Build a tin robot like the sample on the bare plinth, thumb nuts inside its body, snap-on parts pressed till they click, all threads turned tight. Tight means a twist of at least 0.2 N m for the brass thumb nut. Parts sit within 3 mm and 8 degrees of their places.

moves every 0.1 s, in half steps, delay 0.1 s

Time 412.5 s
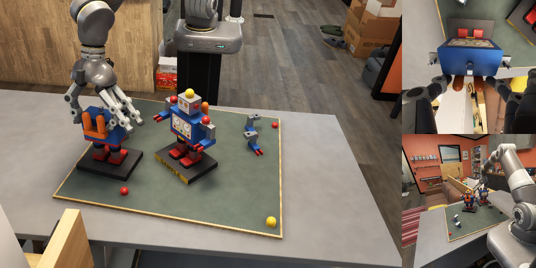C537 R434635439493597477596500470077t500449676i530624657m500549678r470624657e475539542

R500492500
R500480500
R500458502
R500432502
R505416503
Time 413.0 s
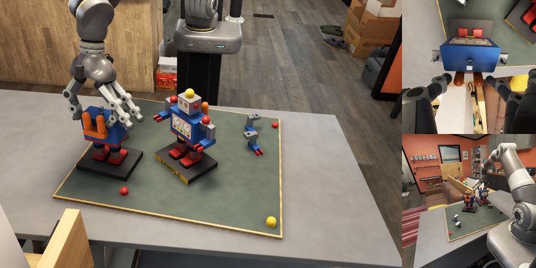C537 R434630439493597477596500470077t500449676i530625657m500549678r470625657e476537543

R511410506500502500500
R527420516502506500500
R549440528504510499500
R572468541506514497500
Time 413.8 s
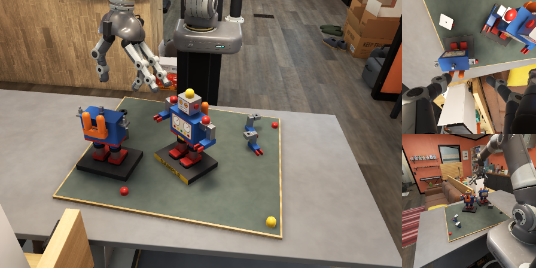C537 R455608451491598481590499457077t500449676i530625657m500549678r470625657e490521557

R601504556508520497500
R601504558508520497500
R601504558507520495500
R598510555507520495500
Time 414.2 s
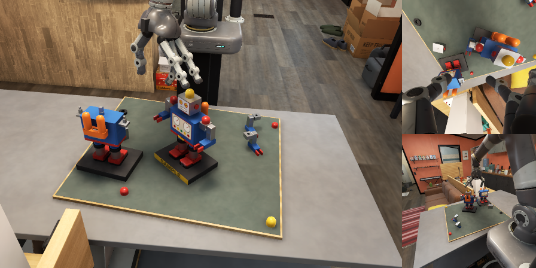C537 R477609464491599486582500442077t500449676i530625657m500549678r470625657e500513567

R597520547507520495500
R595534535505518495500
R593548523505516495500
R589562513505516495500
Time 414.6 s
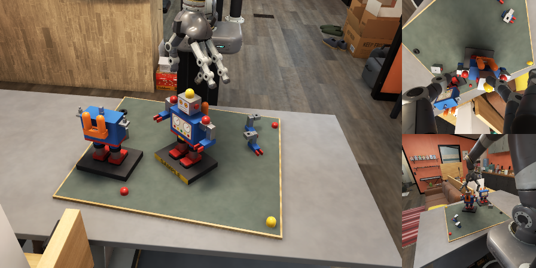C537 R499613475492599491572500430077t500449676i530625657m500549678r470625657e506510573

R586572506505516495500
R585576502503516495500
R587576502501516496500
R588576504501516496500
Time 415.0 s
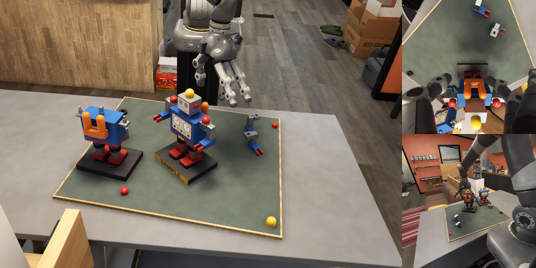C537 R518628477494600496562500422077t500449676i530625657m500549678r470625657e511513567

R588576504503516495500e540528459
R586576504503516495500
R586576504501514494500
R580570503499514494500
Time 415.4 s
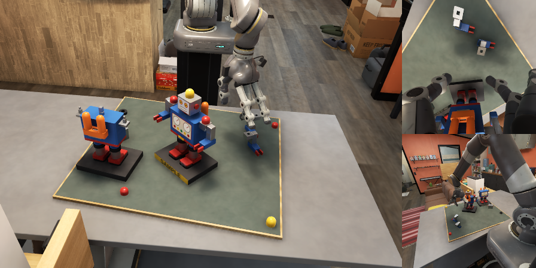C537 R538646478496600499551501414077t500449676i530625657m500549678r470625657e520520557

R571562502499512496500
R557548501499510496500
R536532500499506496500
R518516501499504496500
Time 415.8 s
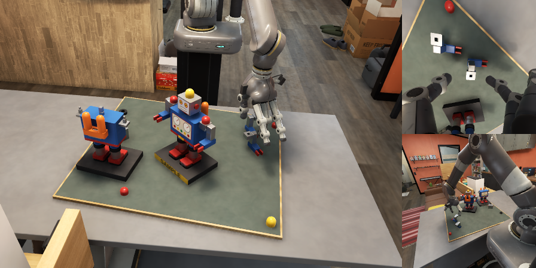C537 R554660478499600500543501410077t500449676i530625657m500549678r470625657e528527549

hold
hold
R500500500
hold
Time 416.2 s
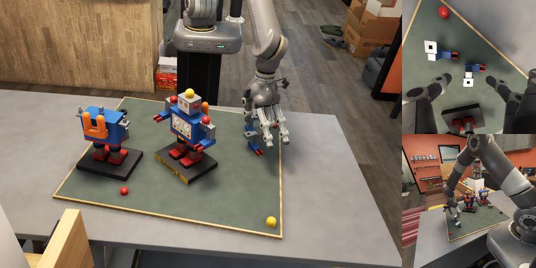C537 R556662478500600500541500409077t500449676i530625657m500549678r470625657e529528548

hold
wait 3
R500508500t500509500m500492500
R498516500t500512500m500488500
R498528500t500512500m500488500
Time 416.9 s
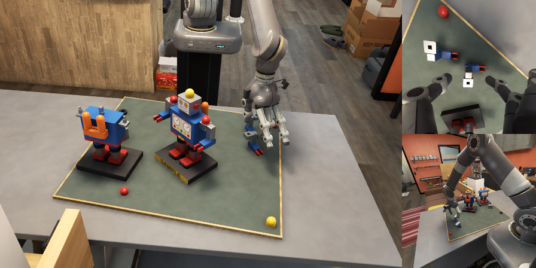C537 R556663478500600500541500409071t500452676i530625657m500546678r470625657e529528548

R500534500500500502500t500512500m500488500
R500536500t500512500m500488500
R500532500500500500500t500503499m500496499r500499501
R498522500t500513497i500495504m500481495r500495504
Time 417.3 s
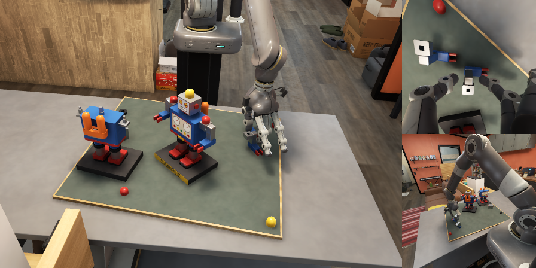C537 R556670478499600500541501409042t500466676i530625657m500531678r470625657e530532545

R498514500t500505500i500501500m500496500r500500501
Rt500511497i500497502m500485496r500498502
Rt500500501i500502498m500505502r500503498
Rm500505502
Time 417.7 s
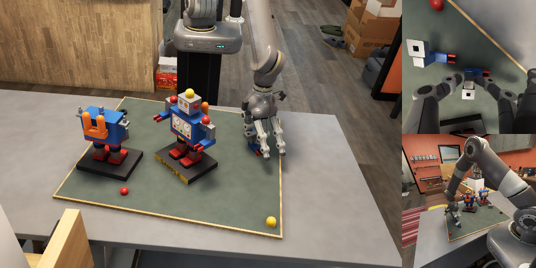C537 R556673478500600500541500409022t500474674i530622659m500520675r470623658e531534543

Rt500497502
Rt500501501m500499501
Rt500504501m500496501
Ri500501500
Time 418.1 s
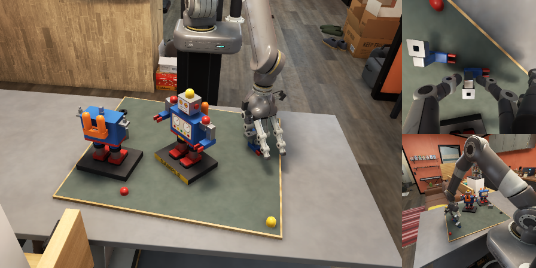C537 R556673478500600500541500409029t500472676i530624657m500525678r470625657e531534543

Rt500505500m500495500
Rt500505500m500494500
Rt500505500m500494500
Rt500505500m500494500
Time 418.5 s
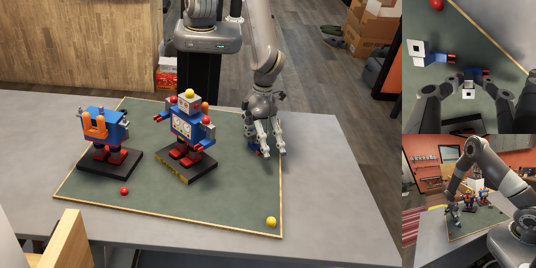C537 R556673478500600500541500409018t500478676i530625657m500519679r470625657e531534543

Rt500503499m500495498
Rt500509496i500496503m500486494r500496503
Rt500514494i500492506m500478490r500492507
Rt500515493i500492506m500477489
Rt500516494i500492506m500476489r500492506
Rt500515494i500492506r500492506
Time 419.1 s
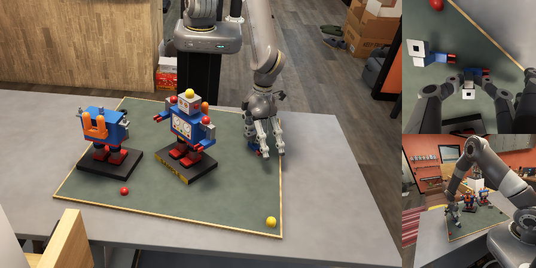C537 R556673478500600500541500409014t500480676i530618662m500517678r470619662e531534543

Ri500492505r500492506
Ri500492505r500492505
Ri500492505r500493505
R500498500i500492505r500496502
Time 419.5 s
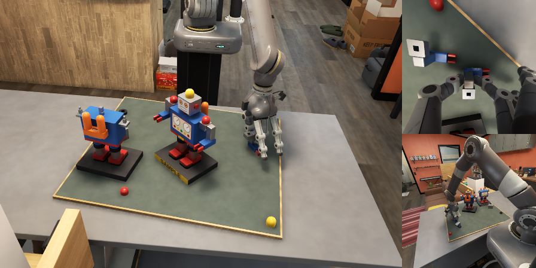C537 R556673478500600500541500409014t500480675i530609669m500517678r470610669e531534543

R500486500i500492505r500496502
R500468500i500491504r500500499
R500442500
R500418500
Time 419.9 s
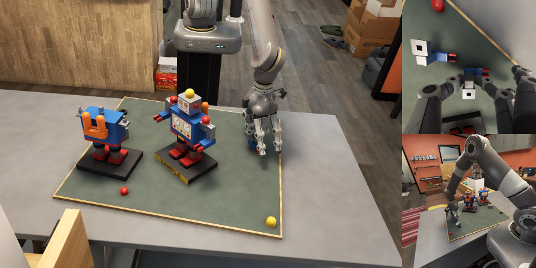C537 R556670478500600500541500409014t500480675i530599674m500517678r470600675e530532545

R500396500
R500382500
R500376500
R498378500
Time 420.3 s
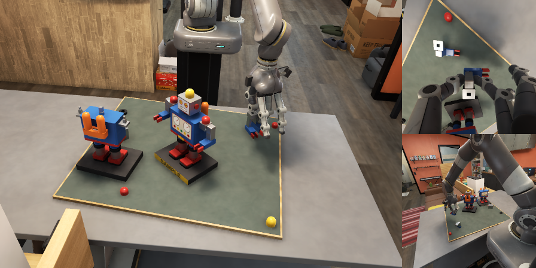C537 R556648478500600499541499409014t500480675i530595676m500517678r470601675e527523555

R486388500502510500500
R468398501502524502500
R443414501502542502500
R419430501502560500500
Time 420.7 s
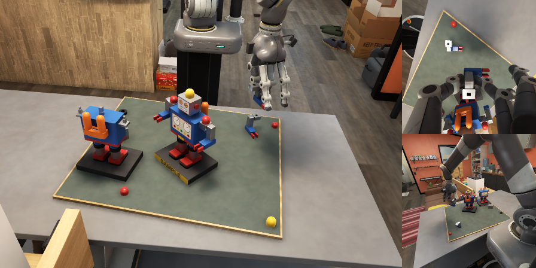C537 R553623478500600500533500406014t500480675i530595676m500517678r470601674e523515565

R399446503502572500500
R389454504502582500500
R385462501502586500500
R384468497500586502500
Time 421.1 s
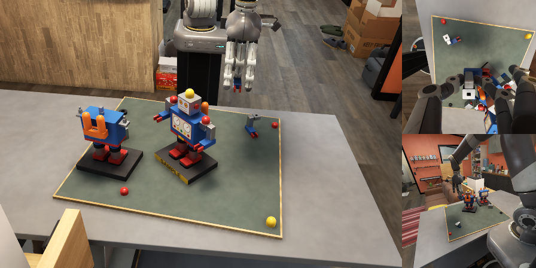C537 R532610479500600500481500402014t500480675i530595676m500517678r470601674e517511572

R383478489500586502500
R382488485500586500500
R379494482500586500500
R377498480502588500500
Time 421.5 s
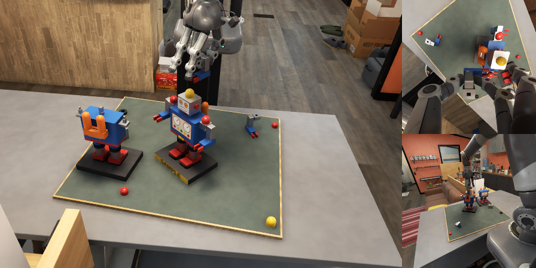C537 R506605477501600500424500435014t500480675i530595676m500517678r470601674e513511573

R381500477500588500500
R380502475500588502500
R381500477498588502500
R379500478498588502500
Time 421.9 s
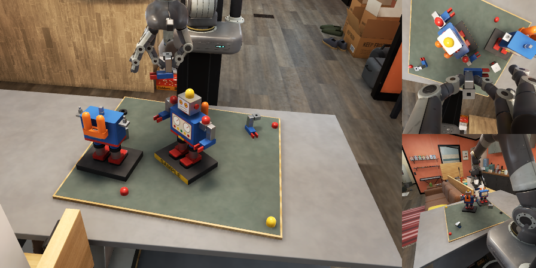C537 R479604472501600500400501498014t500480675i530595676m500517678r470601674e509515564

R379498478498588500500
R379500478498588500500
R379500478500588502500
R381500477500588502500
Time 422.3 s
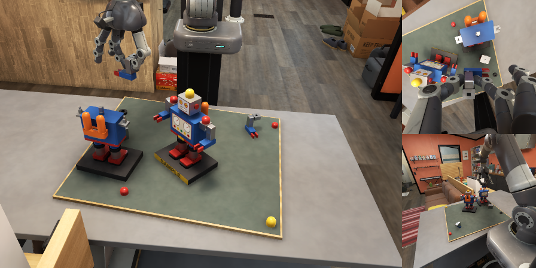C537 R452604467501600500422501562014t500480675i530595676m500517678r470601674e502522552

R381500477498588502500
R381502479498586502500
R391514480498578498500
R405530477497570496500
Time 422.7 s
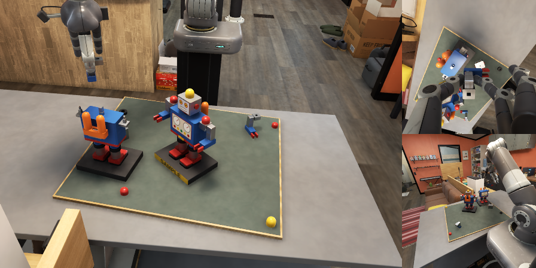C537 R426604463500600500478500598014t500480675i530595676m500517678r470601674e489537539

R430556479499554494500
R457578483497536492500
R484588487497522496500
R502582489498514502500
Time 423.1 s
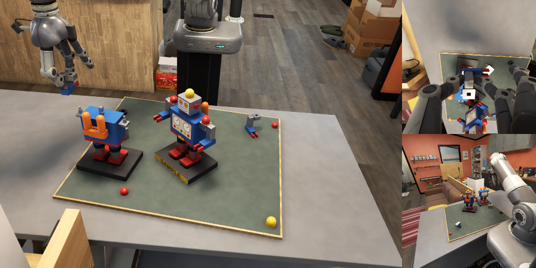C537 R410616458504600500521499598014t500480675i530595676m500517678r470601674e473554532

R513560492499508506500
R513536496499504508500
R510514498501500506500
R504504499
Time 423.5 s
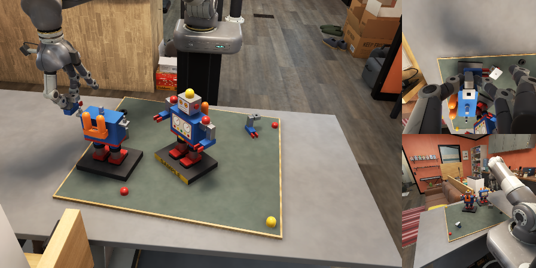C537 R411630457502600499529500596014t500480675i530595676m500517678r470601674e478556529

hold
hold
hold
hold
hold
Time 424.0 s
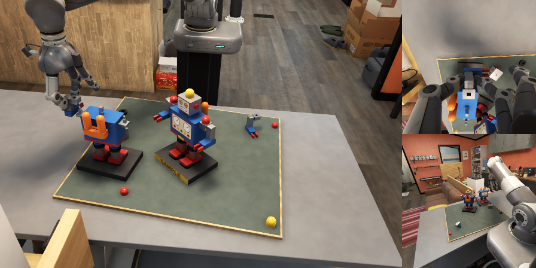C537 R411630457500600500528500596014t500480675i530595676m500517678r470601674e479556529

R502500500
R506502499500502500500
R508506499500502498500
R510508496501502496500
R510510496
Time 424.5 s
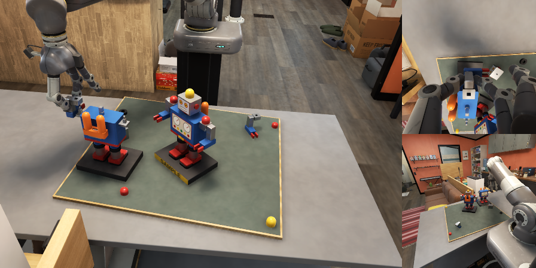C537 R413631456501600500529500596014t500480675i530595676m500517678r470601674e479556528

R506512497502502498500
R504514499
R502514500
R502512500
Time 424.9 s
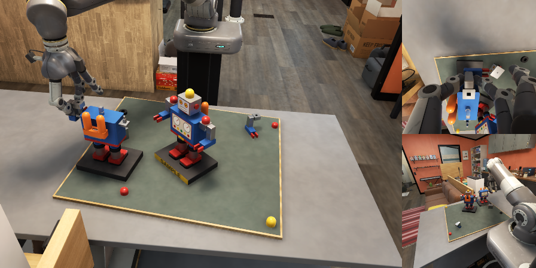C537 R414634456503600501531498595014t500480675i530595676m500517678r470601674e479558528

R500510500
R500508500
hold
R500502502
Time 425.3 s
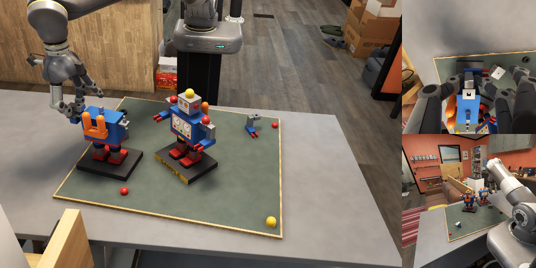C537 R414636456503600501530498595014t500480675i530595676m500517678r470601674e479559527

hold
R500500500
hold
hold
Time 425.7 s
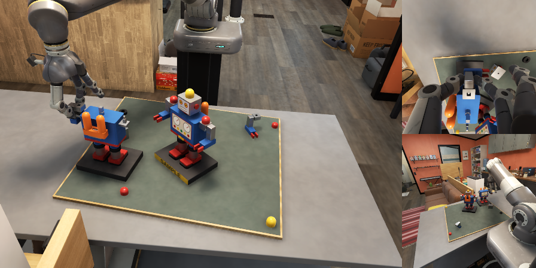C537 R414636456503600501530498595014t500480675i530595676m500517678r470601674e479559527

R500502500
R500504500
R500508500
R498510500
